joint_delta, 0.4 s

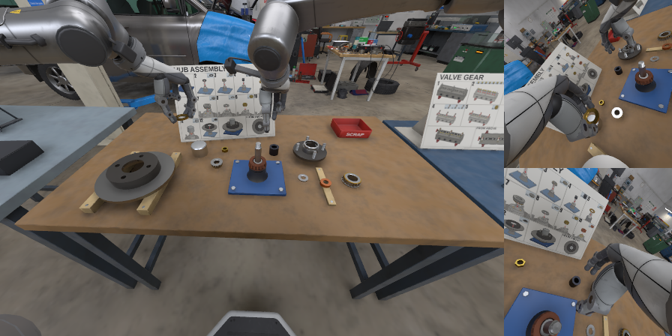R joints 124 46 -99 93 -91 75 -93, 618 -32 175, 1 0 -100, 97 -26 0, 66, tips 12 10 134, 26 92 136, 7 92 136, -11 44 71. L joints 105 84 -79 125 98 -59 33, 577 214 210, 0 0 -100, -82 57 0, 29, tips 14 -25 134, 26 -71 135, 7 -70 135, -11 -47 60. Torso joints 528. Base. Camera 139 4 413, 74 2 -67, 3 -100 0

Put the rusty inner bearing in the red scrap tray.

R521470513597501523624501t500500500i500500500m500500500r500500500 L500498500499499500500485t499487497i500507498m500505498r500500500
